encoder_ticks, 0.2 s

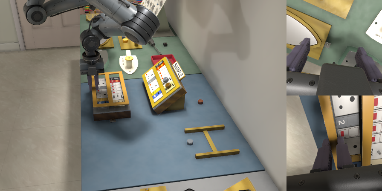R joints 58 30 -120 128 -69 -50 -81, 144 -142 77, -1 0 -100, 100 -6 -1, 15. L joints -25 1 14 131 0 -100 -5, 292 357 151, 10 14 -99, 14 -98 -12, 94. Torso joints 559. Base. Camera 80 -1340 789, 19 82 -54, 97 -23 0
2703,2394,684,3507,1267,1481,1127,15,1763,2056,2210,3540,2052,914,1989,94,559,0,0,2048

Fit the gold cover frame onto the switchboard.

2709,2415,697,3487,1296,1540,1071,7,1763,2056,2211,3540,2052,914,1989,94,559,0,0,2048
